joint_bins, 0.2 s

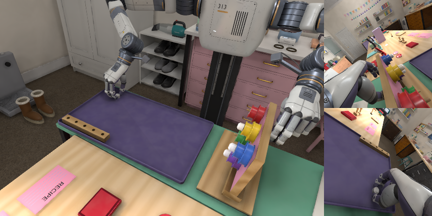R joints 74 78 -99 125 33 -63 84, 467 -354 18, 0 0 -100, 95 -31 0, 15, tips 15 31 124, 24 61 125, 6 61 125, -10 40 65, -21 39 59. L joints 110 64 -120 119 40 -43 81, 588 239 162, 28 -16 -95, -96 4 -29, 46, tips 15 -16 124, 24 -77 125, 7 -77 125, -10 -40 66, -21 -39 59. Torso joints 645. Base. Camera 1086 122 535, -73 -31 -60, -43 90 6

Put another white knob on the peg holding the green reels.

128 128 128 128 128 128 128 0 128 130 128 128 127 128 128 127 128 128 128 127 128 128 127 128 128 128 128 128 128 128 122 128 128 128 128 128 128 128 128 128 128 128 128 128 128 128 128 128 128 128
